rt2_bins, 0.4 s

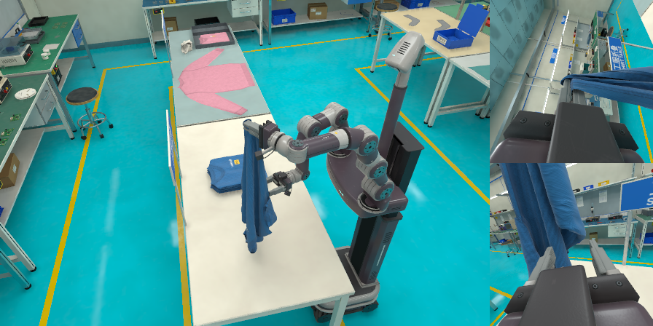R 500 -17 357, 93 36 9, 36 -93 1, 68. L 590 84 806, 56 -83 1, 1 0 -100, 7. Base. Camera 780 1105 1536, -12 -74 -66, -98 20 -4

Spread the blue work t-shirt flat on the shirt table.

0 140 133 126 144 88 121 90 128 128 128 128 128 128 239 128 128 128
